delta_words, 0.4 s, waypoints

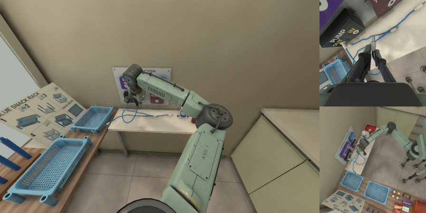R -127 407 552, -6 92 40, 79 29 -54, 9. Base. Head -16 38. Camera 563, 0 61 79, 100 0 0

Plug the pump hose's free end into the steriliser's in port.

R left 65 up 52 away 18 tipnear 12 ccw 23 tipright 9 close 8 B500500500
